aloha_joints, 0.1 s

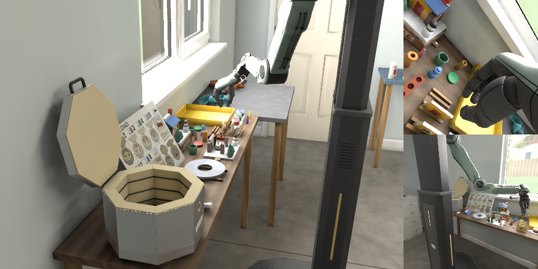R joints 64 27 64 31 -65 -76, 448 -531 162, 0 -23 -97, 100 2 0, 15, tips 19 39 149, 31 73 150, 8 73 150, -13 48 79. Torso joints 798. Base. Camera -12 1526 846, 25 -89 -38, -96 -27 1
[1.116, 0.464, 1.111, 0.541, -1.141, -1.329, 0.13, 0.019, 0.039, 0.149, 0.031, 0.073, 0.150, 0.008, 0.073, 0.150, -0.013, 0.048, 0.079, 0.798, 0.000, 0.000, 0.000]

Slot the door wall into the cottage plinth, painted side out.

[1.116, 0.462, 1.116, 0.540, -1.142, -1.327, 0.13, 0.019, 0.039, 0.149, 0.031, 0.073, 0.150, 0.008, 0.073, 0.150, -0.013, 0.048, 0.079, 0.774, 0.000, 0.000, 0.000]
